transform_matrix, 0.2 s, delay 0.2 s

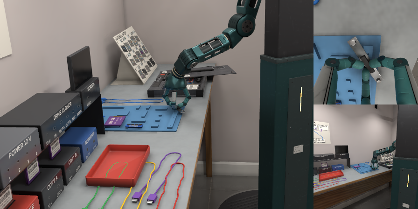R 156 392 16, 3 4 -100, -87 -48 -5, 14, tips 0 -14 135, 16 9 136, -12 7 135. Base. Camera -1426 1024 602, 90 -31 -31, -35 -94 -6
matrix: 0.483 -0.875 0.031 0.156 -0.875 -0.482 0.044 0.392 -0.024 -0.049 -0.999 0.016; gripper: 0.014; thumb: 0.000 -0.014 0.135; index: 0.016 0.009 0.136; middle: -0.012 0.007 0.135
base: 0.000 0.000 0.000

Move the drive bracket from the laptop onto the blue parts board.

gripper: 0.020; thumb: 0.000 -0.020 0.136; index: 0.018 0.010 0.136; middle: -0.018 0.010 0.136
